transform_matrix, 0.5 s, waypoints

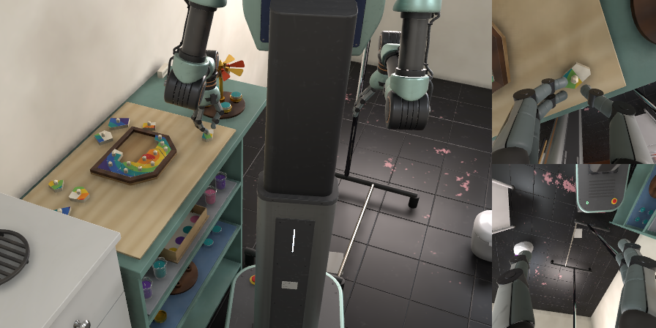R 258 -243 969, 0 0 -100, 0 100 0, 126, tips 0 -75 146, 12 74 147, -12 74 147. L 281 301 856, -8 -1 -100, 65 -76 -4, 19, tips 0 18 145, 12 -18 146, -12 -17 146. Base. Camera -1249 35 1955, 77 7 -63, 10 -100 1
right matrix: -1.000 0.000 -0.002 0.258 0.000 1.000 0.000 -0.243 0.002 0.000 -1.000 0.969; gripper: 0.126; thumb: 0.000 -0.075 0.146; index: 0.012 0.074 0.147; middle: -0.012 0.074 0.147
left matrix: 0.755 0.650 -0.083 0.281 0.651 -0.759 -0.013 0.301 -0.071 -0.045 -0.996 0.856; gripper: 0.019; thumb: 0.000 0.018 0.145; index: 0.012 -0.018 0.146; middle: -0.012 -0.017 0.146
base: 0.000 0.000 0.000

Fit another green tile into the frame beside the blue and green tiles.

right matrix: -1.000 0.000 -0.003 0.258 0.000 1.000 0.000 -0.242 0.003 0.000 -1.000 0.969
left matrix: 0.756 0.650 -0.083 0.281 0.651 -0.759 -0.013 0.301 -0.072 -0.044 -0.996 0.840; thumb: 0.000 0.018 0.146; middle: -0.012 -0.017 0.147
